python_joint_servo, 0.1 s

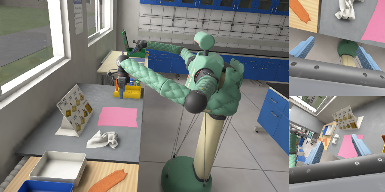R joints 96 91 -86 113 -34 42 -15, 687 -472 504, 54 79 -29, 52 -58 -63, 73. L joints 110 70 -95 112 100 -99 42, 674 439 436, 0 0 -100, 0 -100 0, 110. Torso joints 758. Base. Camera 545 1640 978, -1 -91 -42, -100 -2 8
right.servo_j([1.667, 1.594, -1.506, 1.971, -0.589, 0.730, -0.259])
right.gripper.move(0.073)
left.servo_j([1.912, 1.230, -1.664, 1.948, 1.753, -1.735, 0.729])
left.gripper.move(0.110)
torso.move(0.758)
base.move(0.000, 0.000, 0.000)

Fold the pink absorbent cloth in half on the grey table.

right.servo_j([1.624, 1.507, -1.490, 2.007, -0.354, 0.495, -0.339])
left.servo_j([1.913, 1.231, -1.664, 1.949, 1.753, -1.735, 0.729])
